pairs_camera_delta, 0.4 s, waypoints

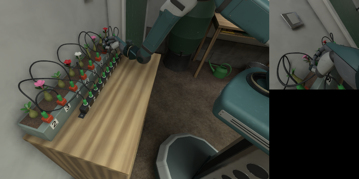R -175 -241 713, -99 12 -2, -11 -82 56, 0, tips 19 38 106, 20 52 108, 6 45 63. Base. Camera 1335, 6 -69 -72

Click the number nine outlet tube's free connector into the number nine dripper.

position x=-1 y=+11 z=+11 rotation rx=-0.2 ry=+0.1 rz=+0.0 thumb thumb_x=+1 thumb_y=+14 thumb_z=-8 index index_x=+2 index_y=-14 index_z=-9 middle middle_x=+0 middle_y=+0 middle_z=+0 | base forward=+0 left=+0 turn_left=+0.0
